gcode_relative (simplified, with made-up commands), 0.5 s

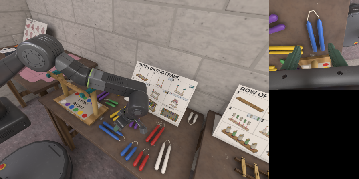R 398 -566 112, 4 40 -92, -99 11 1, 58. Base. Camera 82 -803 649, 69 39 -61, 54 -84 8

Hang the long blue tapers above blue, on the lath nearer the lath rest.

G91 G1 X-2.8 Y-3.8 Z-60.1 A1.2 B-0.2 C3.6 S57.7
